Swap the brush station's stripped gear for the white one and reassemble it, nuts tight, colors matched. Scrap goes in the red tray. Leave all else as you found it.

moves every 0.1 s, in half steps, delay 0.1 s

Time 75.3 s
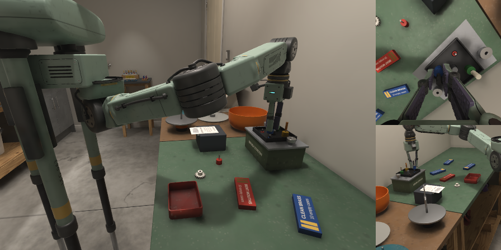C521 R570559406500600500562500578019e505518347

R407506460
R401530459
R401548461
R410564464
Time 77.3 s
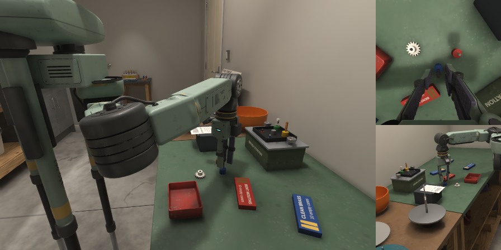C521 R528582388500600500562500578031e474531316

R534404512
R559414522
R579428528
R590438530
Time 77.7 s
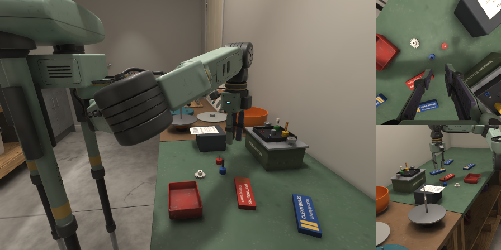C521 R537562392500600500562500578031e479521321

R594446530
R596450532
R600452533
R600458533
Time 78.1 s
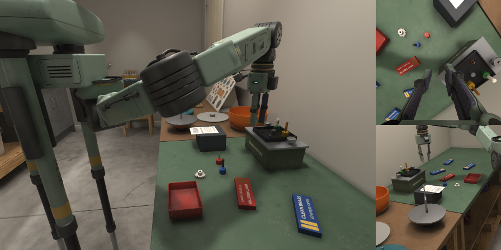C521 R556550398499600500562500578031e494514335

R602464533
R602476533
R592506530
R579534524
